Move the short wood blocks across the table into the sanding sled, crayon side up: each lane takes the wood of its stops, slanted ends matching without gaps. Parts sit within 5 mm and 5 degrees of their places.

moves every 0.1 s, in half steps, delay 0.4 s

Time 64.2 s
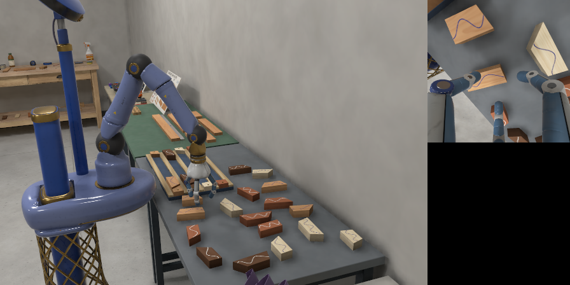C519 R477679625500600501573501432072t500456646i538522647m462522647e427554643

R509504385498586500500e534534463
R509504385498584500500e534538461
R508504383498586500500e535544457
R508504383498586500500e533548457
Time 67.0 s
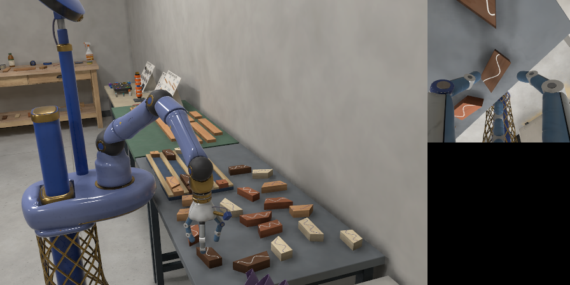C519 R483683552500600500412500452072t500456646i539522647m462522647e447582614

R500508500
hold
hold
hold
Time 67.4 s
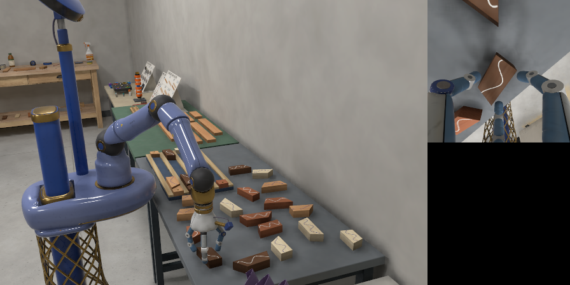C519 R484691552500600500413500451072t500456646i539522647m462522647e449586612

Rt500503502i498498501m503498501
Rm502498501
Rm502499501
Rt500503501i498499501m502499501
Rt500503501i497499501m502499501
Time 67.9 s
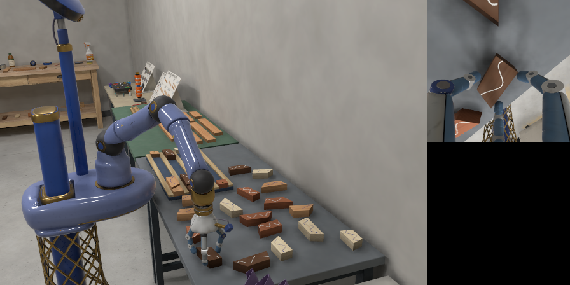C519 R484692552501600500413500451072t500456647i538522647m462522647e450587612

Rt500504501m502499501
Rt500504501i498499501m502499501
Rt500505501i498499501m502499501
Rt500505500i498498501m503498501
Rt500507500
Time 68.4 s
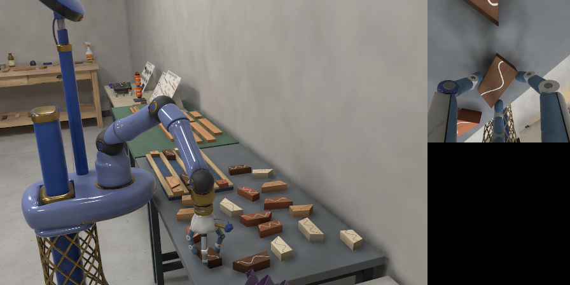C519 R484692552501600500413500451066t500460649i536521648m465520648e449587612

Ri498497501m503497500
Rt500506499m503496500
R500500500i498496501m502496500
R500490500
R500476500i498496500
R500456500
R500440502
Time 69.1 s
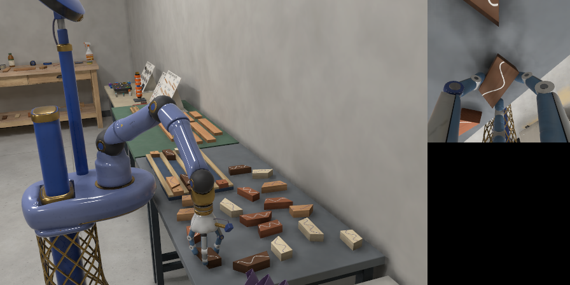C519 R484692552501600500413501451060t500464651i534520650m467520650e449586612

R499436514500494500500
R499442531500484500500
R500456560500470500500
R501472589500456500500
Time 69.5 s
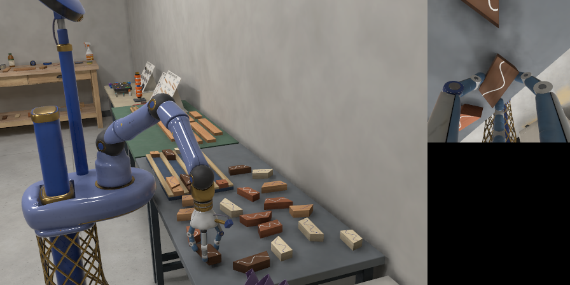C519 R484687552501600500413500451060t500464651i534520651m467520651e448584613

R499482613500444502500
R496488627501438502500
R493494632501434502500
R491498632501434502500
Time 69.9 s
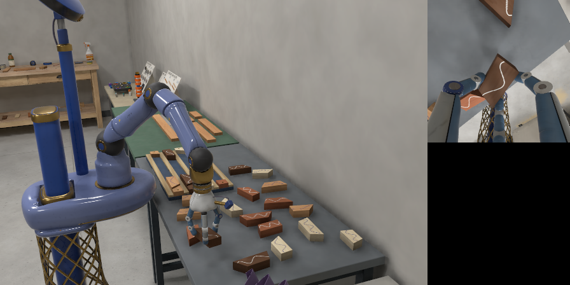C519 R484675559501600499419501441060t500464651i534520651m467520651e444574620

R490498633501432502500
R488498633501432502500
R484500634501432502500
R482500634502434500500
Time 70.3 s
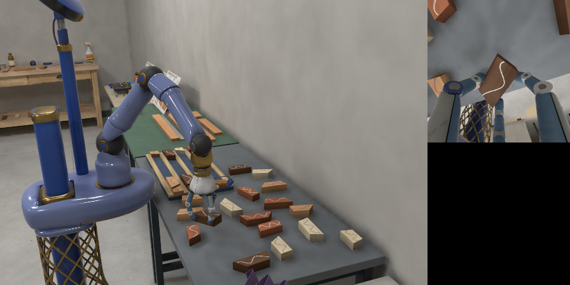C519 R483673585501600499453500412060t500464651i534520651m467520651e437562633

R481502631502434500500
R479502631501434502500
R477504630501434502500
R477504630502434500500
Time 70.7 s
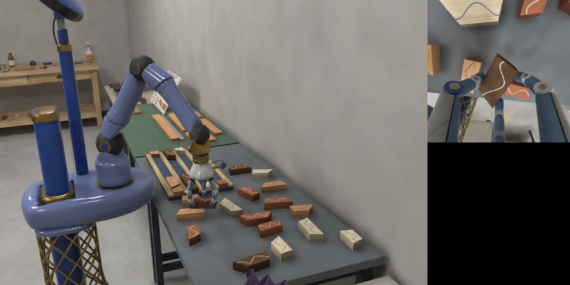C519 R480673613501600499501499400060t500464651i534520651m467520651e428555644

R474506632502434500500
R472506631501434502500
R470506631501434502500
R466506630501432502500
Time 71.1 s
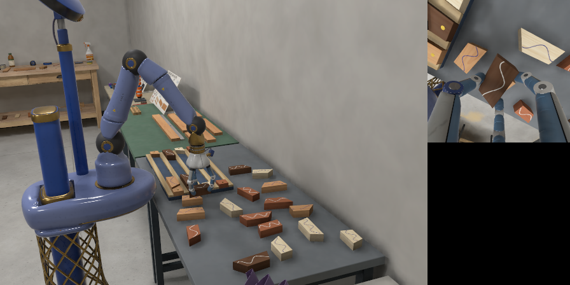C519 R476673638501600499543499410060t500464651i534520651m467520651e421550652

R465508627502434500500
R465508629502434500500e509506529
R463506629502434500500
R463504627501434502500
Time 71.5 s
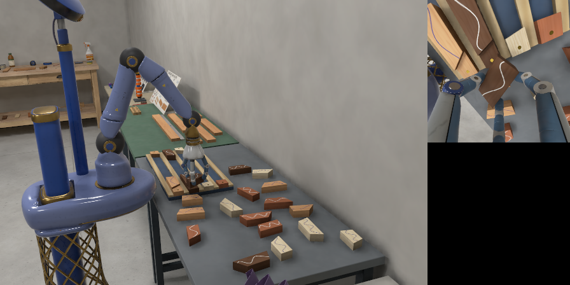C519 R469674669500600499585499447060t500464651i534520651m467520651e418549659

R466502613501442502500
R472502592504454501500
R479500563504468501500
R487502538502480500500
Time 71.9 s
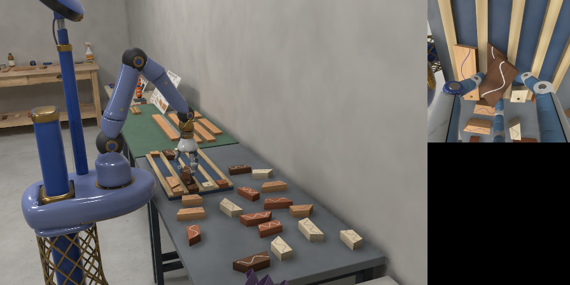C519 R462676693501600499599499487060t500464651i534520651m467520651e419551667

R494510517502490500500
R499520506
R502526499
R500526498
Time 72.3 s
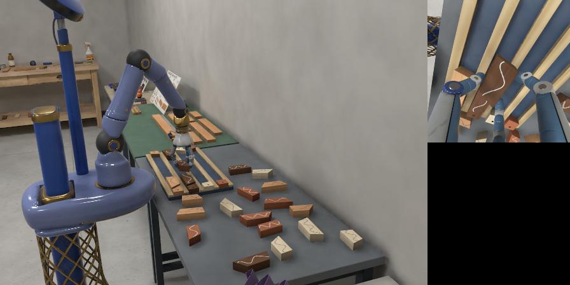C519 R455677715500600499596500527060t500464651i534520651m467520651e421553674

R500516500
hold
hold
hold
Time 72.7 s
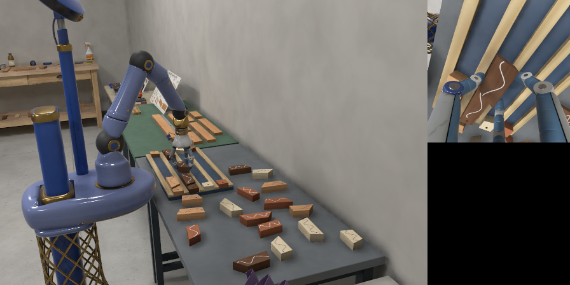C519 R454680719500600500594500533060t500464651i534520651m467520651e424555676

R503504488502500499500
R505510481
R504514484502500499500
R501516494
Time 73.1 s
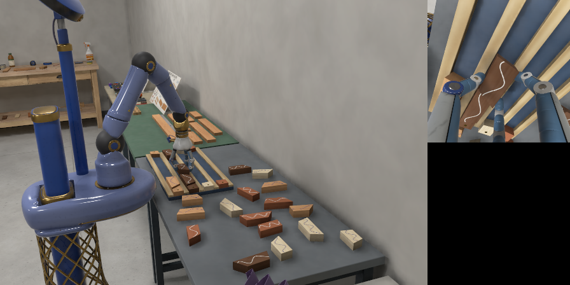C519 R454682719500600500594500533060t500464651i534520651m467520651e425556677

R503514497
R503508495
R501506494
R500506498
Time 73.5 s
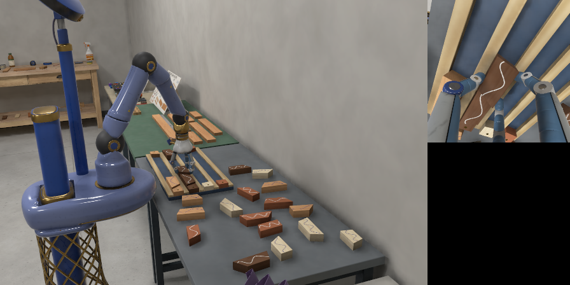C519 R455684716501600502594499533060t500464651i534520651m467520651e426556676

hold
hold
hold
Rt500503500i499498500m501498500
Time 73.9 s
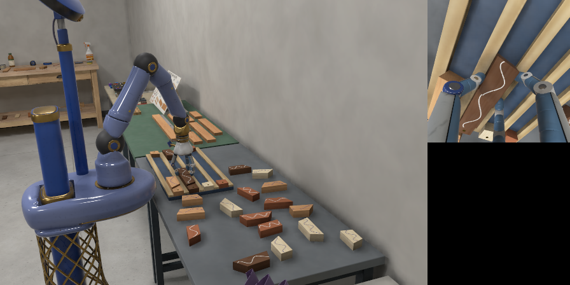C519 R455687715501600502594498533060t500464651i534520651m468520651e427557677

Rt500499500i500499500m500499500
Ri501500500m499500500
Rt500498500i502501500m498501500
R502492500t500498499i502501499m497501499
R502484500t500497499i503502499m497502499
R502476500t500497498i502501498m497501498
R502472499t500496497i503501497m496501497
R502470490500508500500t500494497i504501497m495502497
R503470478500518502500t500496498i502501498m497501498
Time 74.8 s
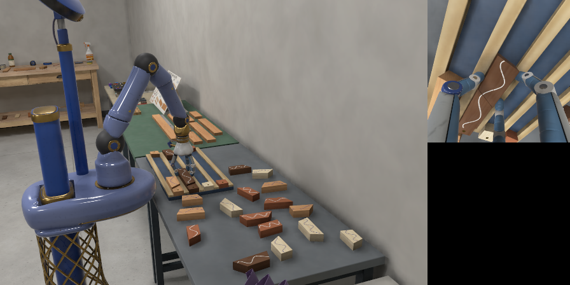C519 R455687715501600502594499533064t500461651i535521651m466521651e427557677

R508476457500534502500t500499499i501500499m499500499
R514484435500552502500t500501500
R516490417500566502500i499499500m501499500
R516494407500572502500t500501500
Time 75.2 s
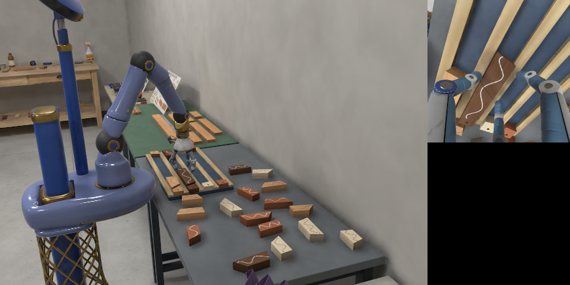C519 R456681714501600502595498531072t500456647i538522648m462522648e424554674

R517498405498576501500
R517502403498578500500
R516506401498578500500
R516510401498578501500
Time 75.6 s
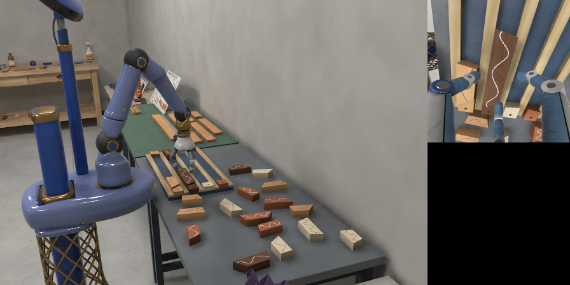C519 R459677702500600502600500495073t500455647i539522647m461523647e419551668

R515512403498576501500
R515512405498576500500
R511510414498568500500
R509506430498554501500
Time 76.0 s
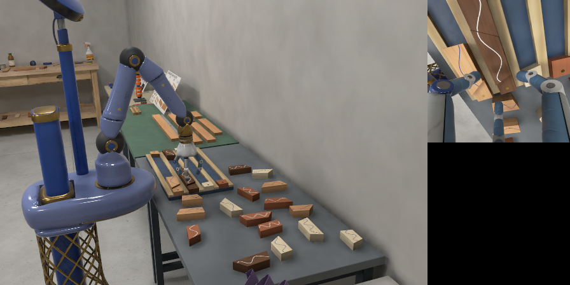C519 R462678681501600501581500441072t500456647i538522647m462522647e417549662

R505504452498538501500
R503502472498524500500
R501500486
hold
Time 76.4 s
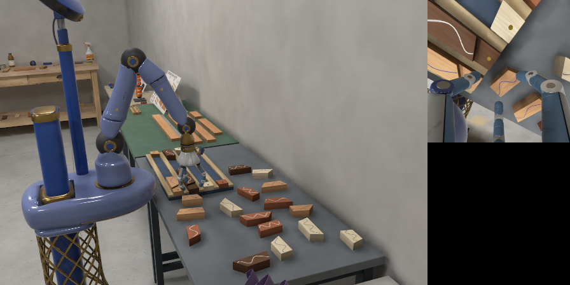C519 R465680661500600501538501408072t500456647i538522647m462522647e419550658

hold
hold
R502522500500498498500
R504544501
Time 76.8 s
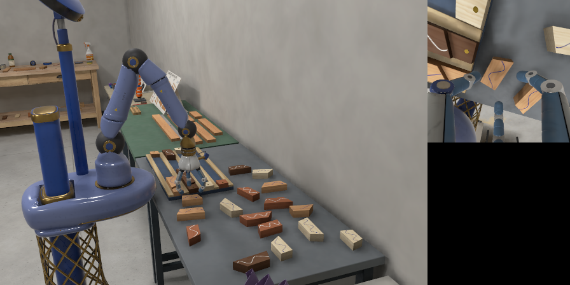C519 R466681653500600500519500402072t500456647i538522647m462522647e421550657

R504548501
R502540500500498498500
R498528500
R498516500
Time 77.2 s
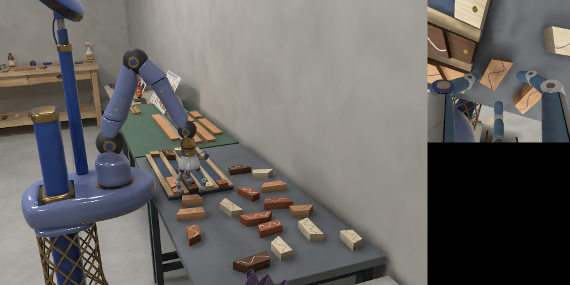C519 R466682653501600500520500402072t500456647i538522647m462522647e422551657

R500506500500500500500
hold
R500500500
hold
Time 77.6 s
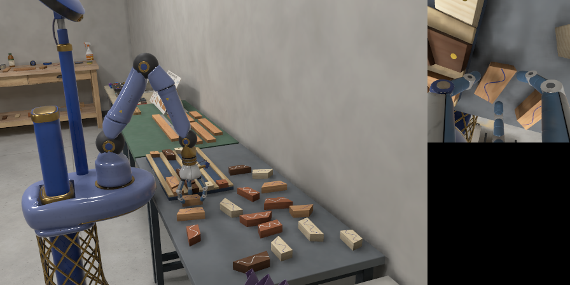C519 R467691654501600500520500402072t500456647i538522647m462522647e431555657

Rt500506500i495497500m504497500
Rt500503502i498499501m502499501
Rt500503502i498499501m502499501
Rt500503501i498499501m502499501
Rt500503501m502499501
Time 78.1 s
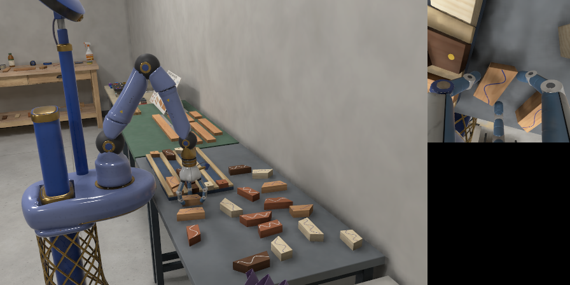C519 R467692654501600500520500402072t500456647i538522647m462522647e432556657

Rt500503501i498499501m502499501
Rt500504501i498499501m502499501
Rt500504501m502499501
Rt500504501i498498501m502498501
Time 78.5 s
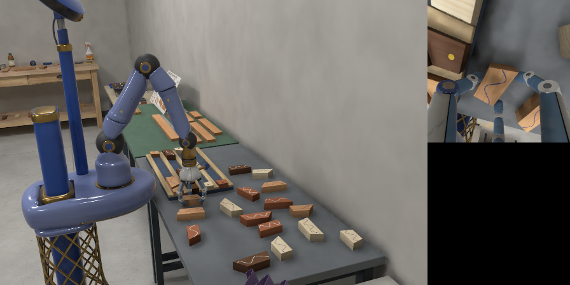C519 R466692654501600500520500402064t500461648i535520648m465520648e432556657

Rt500505501m502498501
Rt500506500i498497501
Ri498496501m502497501
Ri498496500m502496500
R500500500
R500490500
R500476500
R500456500
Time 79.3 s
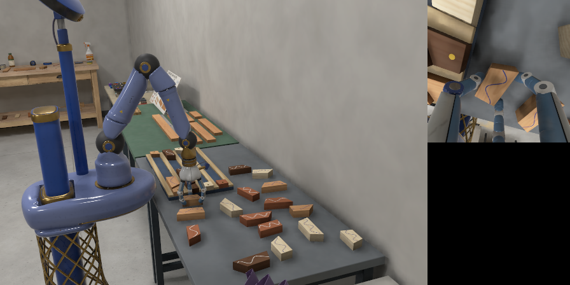C519 R466692654501600501520500402060t500463651i533520650m467520650e431556657

R500442502500498500500
R499438512500492500500
R498442526500482502500
R496458550500466502500
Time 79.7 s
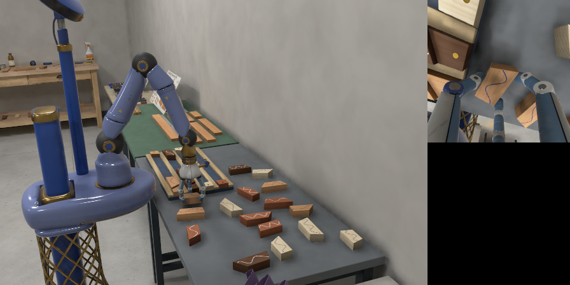C519 R467690654501600500520500402059t500463651i533519651m467519650e429554657

R493472572500450500500
R484482591500436500500
R476488599500428502500
R469496604500426502500
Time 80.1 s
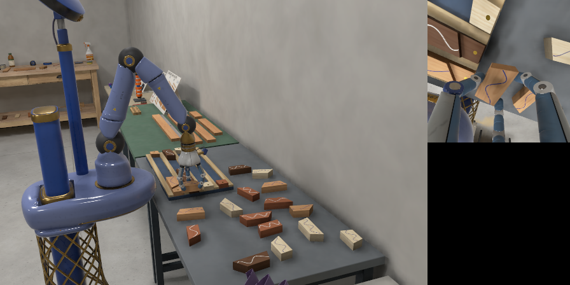C519 R466676658501600500530500405059t500463651i533519651m467519650e417549657

R463502602500424500500
R453508600502422500500
R446510596501424502500
R441512591501426502500
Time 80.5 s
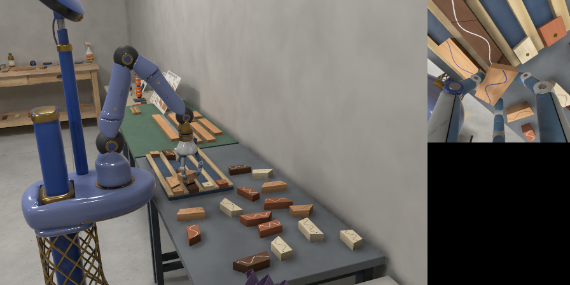C519 R463673675501600500566499425059t500463651i533519651m467519650e412548661

R438512586501426502500
R439510572502434500500
R447508557502446500500
R460504538501462502500e504504507
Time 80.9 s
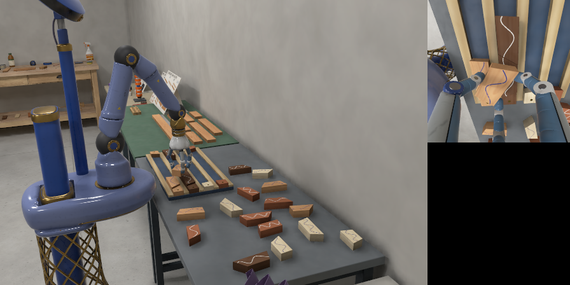C519 R453674696501600499596499473059t500463651i533519651m467519650e411548666

R476502523501476502500
R489510510
R495520503
R500526500500500500500
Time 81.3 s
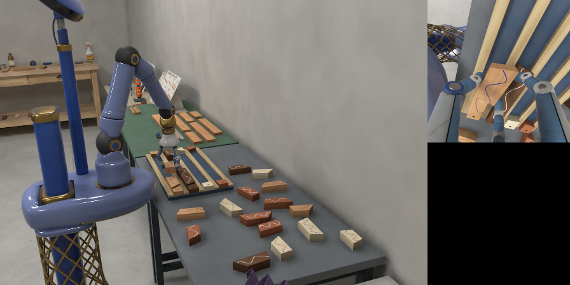C519 R439676713501600500597499525059t500463651i533519651m467519650e411549671

R500526498
R500516500
hold
hold
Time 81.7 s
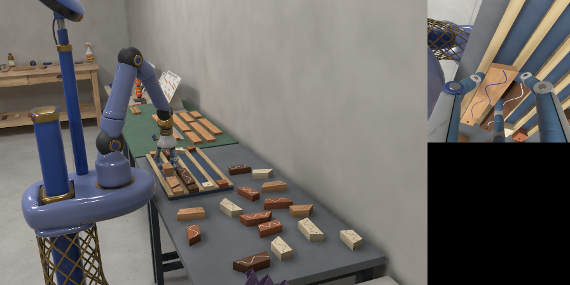C519 R437679715500600500595500532059t500463651i533519651m467519650e413550673

hold
R507504489502500500500
R513512481
R510516484
R503516495500498502500
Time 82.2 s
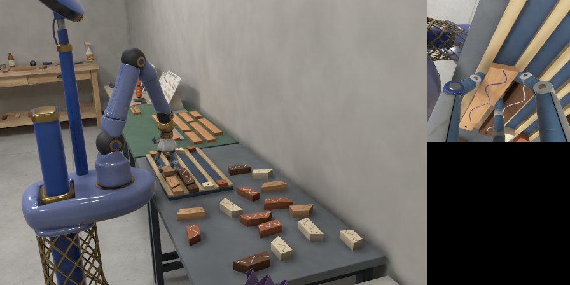C519 R437682715500600500595500532059t500463651i533519651m467519650e415552675

R499514496
R501510494500500500500
R501508494
R500506498
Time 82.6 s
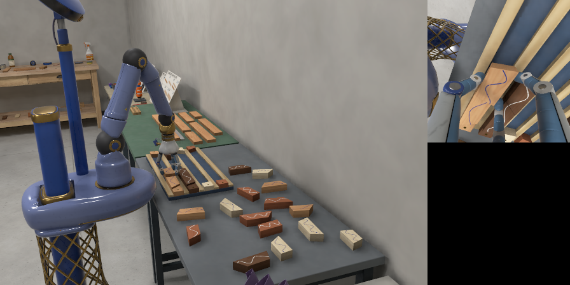C519 R439684712500600501595500532059t500463651i533519651m467519650e417552675

hold
hold
hold
Rt500503500i499498500m501498500
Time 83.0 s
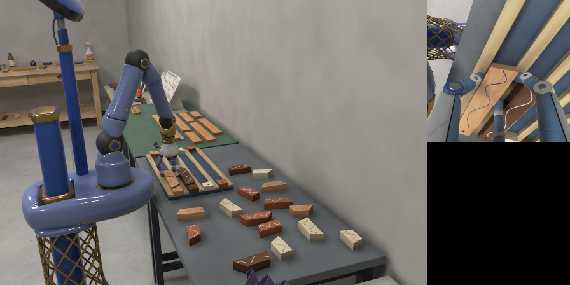C519 R439687711499600501595501533059t500463651i533519651m468519650e419553676

Rt500499500i499500500m500499500
Ri501500500m499500500
R500498500t500498500i502501500m498501500
R502492500t500498499i503501499m497501499
R504484501t500497499i503501499m497502499
R502476500t500497497i503501498m497502498
R502472500500502500500t500497497i504502498m495502498
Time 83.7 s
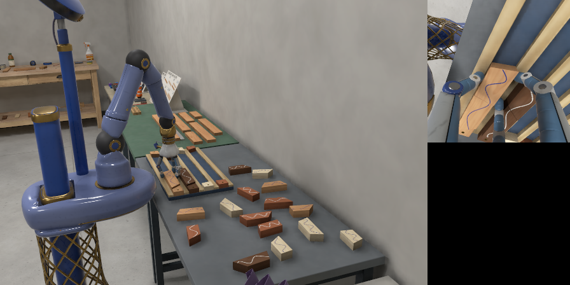C519 R439687711499600501595501533061t500461651i533520651m468520650e420553677

R512470503500508500500t500495497i505503497m494503497
R529470509500516500500t500497498i502501498m497501498
R558476516500532500500t500499499m500500499
R585484523500548500500t500501500m501499500
